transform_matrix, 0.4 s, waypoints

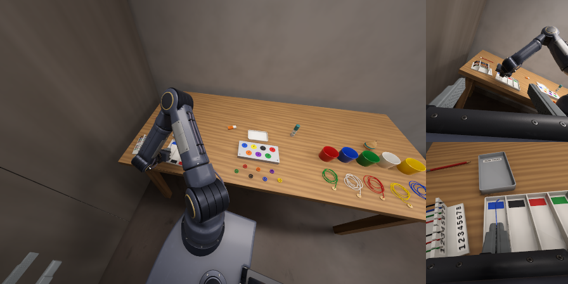R 408 -452 44, 5 -78 -62, -100 -7 0, 0. L 427 87 229, 16 -99 -7, -93 -17 33, 110. Camera -2 -72 726, 21 -60 -78, -94 -33 0
right matrix: 0.038 -0.998 0.054 0.408 -0.624 -0.066 -0.779 -0.452 0.781 -0.004 -0.625 0.044; gripper: 0.000
left matrix: 0.342 -0.927 0.157 0.427 -0.013 -0.171 -0.985 0.087 0.940 0.334 -0.071 0.229; gripper: 0.110

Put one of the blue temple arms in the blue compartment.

right matrix: 0.039 -0.998 0.054 0.415 -0.624 -0.067 -0.779 -0.451 0.780 -0.004 -0.625 0.027
left matrix: 0.341 -0.927 0.156 0.427 -0.013 -0.171 -0.985 0.086 0.940 0.333 -0.071 0.229
